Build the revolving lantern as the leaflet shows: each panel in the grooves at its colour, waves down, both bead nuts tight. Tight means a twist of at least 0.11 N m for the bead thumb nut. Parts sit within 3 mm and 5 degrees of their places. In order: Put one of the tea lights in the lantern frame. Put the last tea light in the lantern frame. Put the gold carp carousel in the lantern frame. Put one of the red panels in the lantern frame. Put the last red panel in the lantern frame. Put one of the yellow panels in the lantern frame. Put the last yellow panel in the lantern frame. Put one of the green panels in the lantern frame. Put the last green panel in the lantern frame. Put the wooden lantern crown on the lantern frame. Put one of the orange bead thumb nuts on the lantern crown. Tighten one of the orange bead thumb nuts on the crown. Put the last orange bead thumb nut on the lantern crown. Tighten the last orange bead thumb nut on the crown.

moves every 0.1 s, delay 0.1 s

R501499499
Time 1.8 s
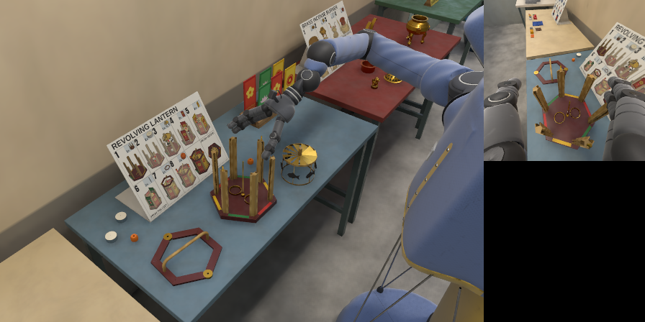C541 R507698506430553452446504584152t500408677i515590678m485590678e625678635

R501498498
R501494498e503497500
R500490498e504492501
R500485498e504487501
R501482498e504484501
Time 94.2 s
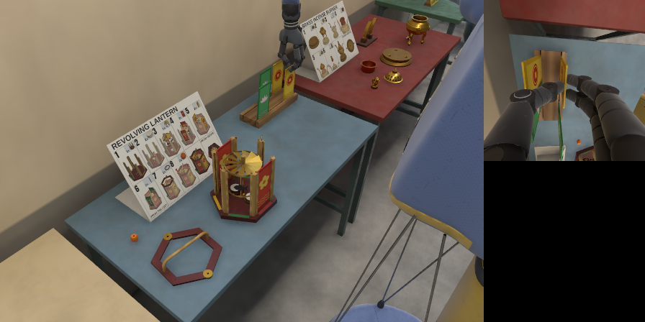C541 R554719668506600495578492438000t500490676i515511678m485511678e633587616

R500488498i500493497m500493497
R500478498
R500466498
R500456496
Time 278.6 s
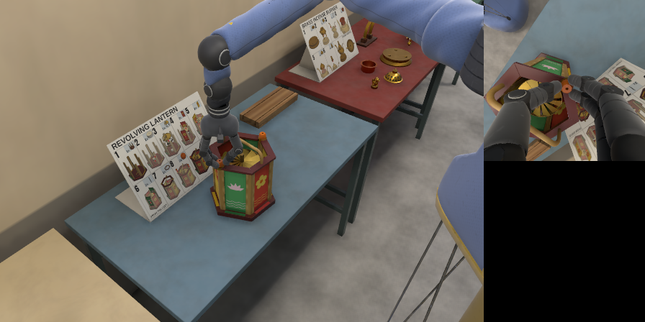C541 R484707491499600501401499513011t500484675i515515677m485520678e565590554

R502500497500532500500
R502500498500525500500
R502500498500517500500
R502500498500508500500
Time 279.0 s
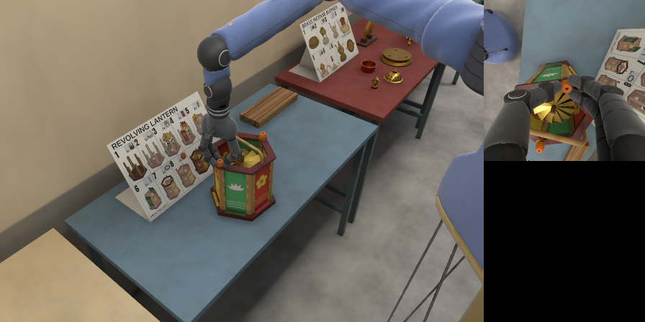C541 R484707491499600501413499549011t500484675i515515677m485520678e565591554

hold
hold
R501498499
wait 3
Rt500512495i500494498m500485495
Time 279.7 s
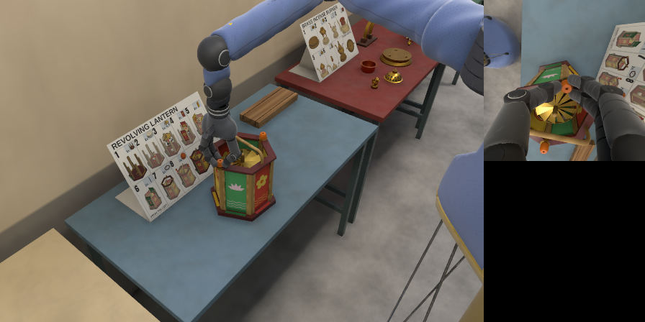C541 R484707491499600501414499550012t500483676i515515677m485520678e565591554

Rt500504499i500498500m500495499
Rt500499500i500501500m500501500
Rt500498500i500502500m500502500
Rt500497500i500503500m500503500
Rt500496500i500504500m500503500
Ri500504500m500503500
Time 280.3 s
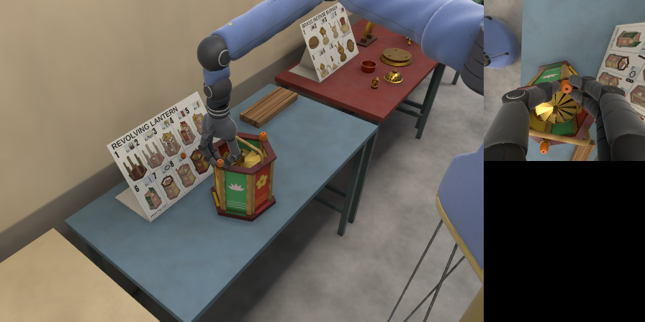C541 R484707491500600501414499550018t500480676i515518677m485523678e565591554

hold
Rt500498500i500503500m500499500
Rt500497500i500503500
Ri500503501m500499500
Rt500498501
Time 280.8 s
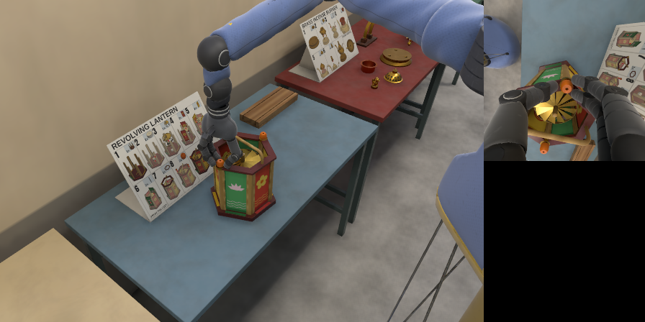C541 R484707491500600501414499551025t500476676i515523678m485524678e565591554

hold
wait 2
R501490499500497500500e504505503
R502481499500492500500t500499500i500501500m500501500e505501503
R505473497500488500500
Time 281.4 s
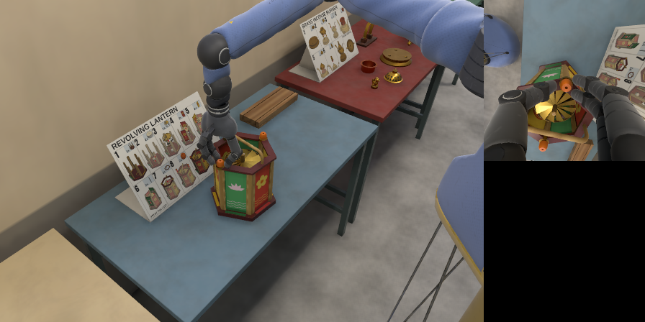C541 R484704491499600501411499545026t500475677i515524678m485524678e566591555

R507469494500485500500t500497500i500503500m500503500
R514476488500483499500t500497500m500503500e504489502
R522485482500483499500t500497500i500503500m500503500e504484501
R526490479500483500500t500496500i500504500m500504500e505489501
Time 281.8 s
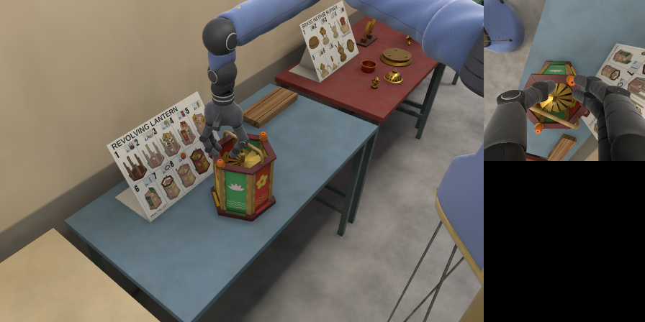C541 R489694486499600500403499523032t500472677i515527678m485527678e569586556

R529490478500482499500e505495502
R529491478500483499500t500495500i500505500m500505500e503492501
R528493478500483499500t500497500i500503500m500503500e502491500
R527491477500483499500t500494500i500506500m500506500
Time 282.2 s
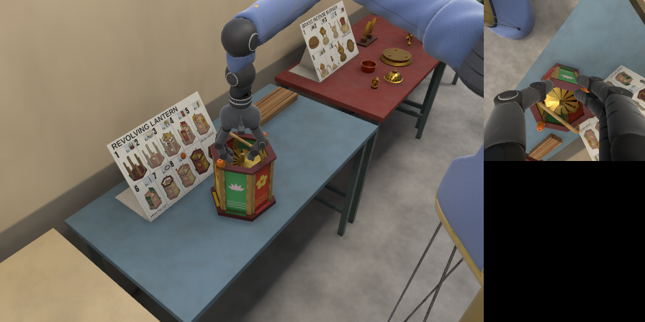C541 R502690477499600501400499496042t500467677i515531678m485531678e570582556

R527491477500483499500t500497500i500503500m500503500
R528491478499483499500t500494500i500506500m500506500
R528492478499483499500t500497500i500503500m500503500
R528492478500482499500t500494500i500507500m500506500
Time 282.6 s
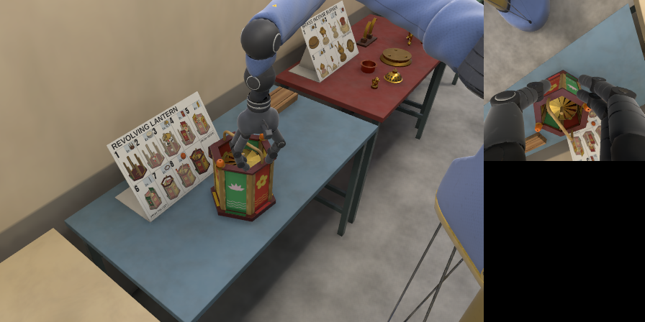C541 R514687468499600500405499469052t500462677i515537678m485537678e570581556

R528492478500482499500t500497500i500503500m500503500e497492498
R528492478499483499500t500494500i500507500m500507500e498490497
R527492478499484499500t500497500i500503500m500503500
R522493482499487499500t500495500i500505500m500506500
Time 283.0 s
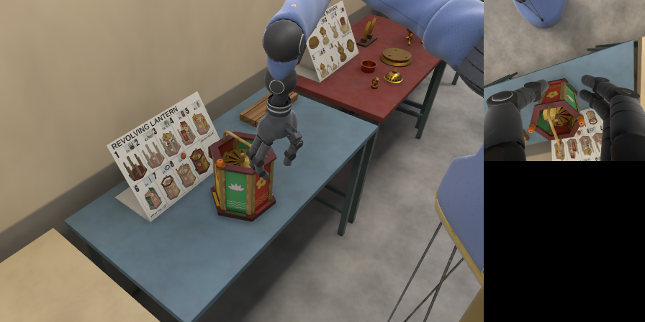C541 R525684458499600500416500445063t500457677i515542678m485542678e567577554

R515495488500491499500
R508497494500495500500
hold
Ri500501500
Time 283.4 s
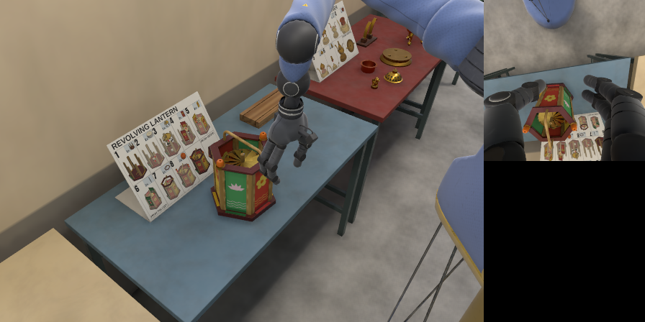C541 R529683455499600500422500438069t500454677i515545678m485545678e565576553

hold
hold
hold
R501499498
hold
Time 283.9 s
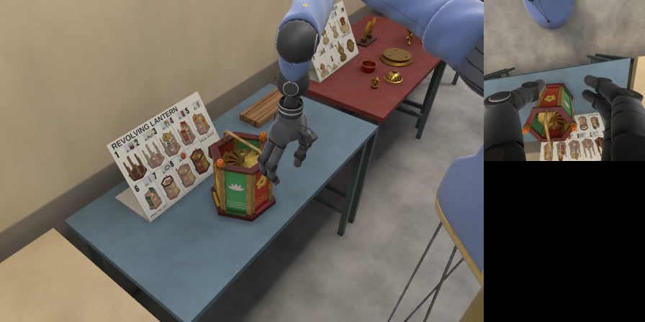C541 R529683455500600500422500438069t500454677i515545678m485545678e565576553

R501499498
hold
hold
hold
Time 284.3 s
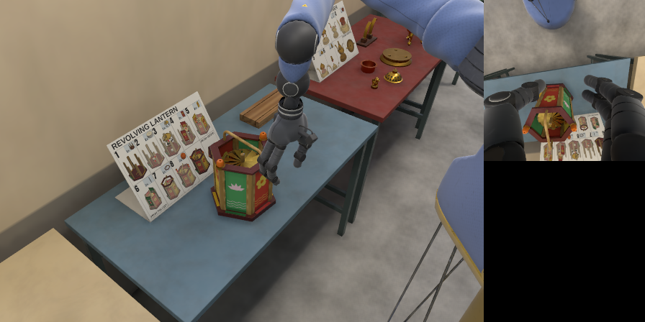C541 R529683455500600500422500438069t500454677i515545678m485546678e565576553

hold
hold
hold
hold
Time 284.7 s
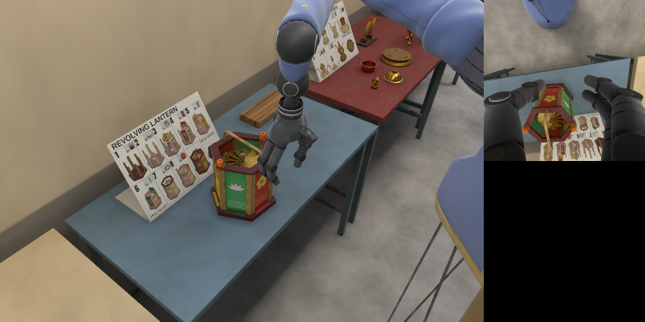C541 R529683455500600500422500438069t500454677i515545678m485545678e565576553

hold
hold
hold
hold
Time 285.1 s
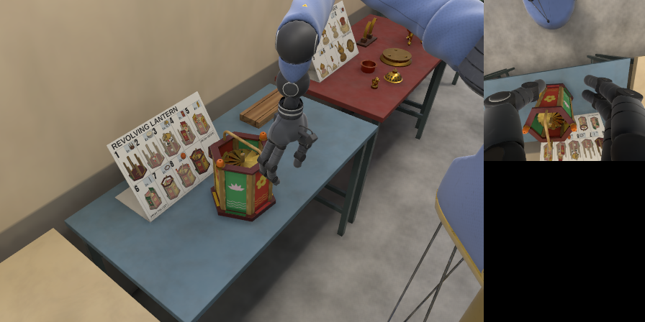C541 R529683455500600500422500438069t500454677i515545678m485546678e565576553

done
